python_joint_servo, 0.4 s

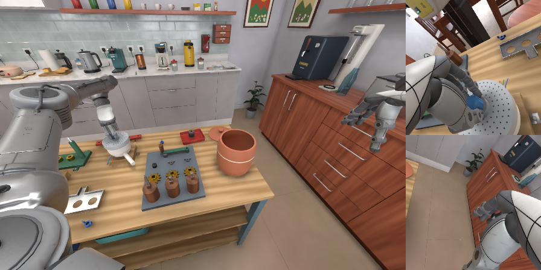R joints 66 77 -29 109 -103 94 -136, 568 -290 373, 0 0 -100, 100 0 0, 104, tips 9 -10 133, 25 112 135, 7 113 135, -11 113 131. L joints 74 73 -86 42 129 -113 -144, 534 646 163, 1 -1 -100, 64 77 -1, 20, tips 16 -33 133, 26 -68 134, 3 -71 135, -12 -46 60. Torso joints 678. Base. Head 18 38. Camera 138 28 609, 75 24 -62, 31 -95 0
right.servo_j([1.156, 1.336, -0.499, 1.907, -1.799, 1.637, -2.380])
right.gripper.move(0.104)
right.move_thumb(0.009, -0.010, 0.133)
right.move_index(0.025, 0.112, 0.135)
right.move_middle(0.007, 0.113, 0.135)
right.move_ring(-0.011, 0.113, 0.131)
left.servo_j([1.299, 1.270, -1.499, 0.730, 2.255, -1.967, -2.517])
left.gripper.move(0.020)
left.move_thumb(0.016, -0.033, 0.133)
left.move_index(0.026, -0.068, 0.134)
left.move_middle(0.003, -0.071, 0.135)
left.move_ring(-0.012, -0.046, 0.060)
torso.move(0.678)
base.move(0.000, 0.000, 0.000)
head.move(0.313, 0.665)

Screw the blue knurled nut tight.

right.servo_j([1.151, 1.340, -0.496, 1.908, -1.796, 1.633, -2.382])
left.servo_j([1.337, 1.269, -1.554, 0.897, 2.064, -2.001, -2.834])
left.gripper.move(0.004)
left.move_thumb(0.022, -0.075, 0.112)
left.move_index(0.022, -0.048, 0.126)
left.move_middle(0.005, -0.047, 0.123)
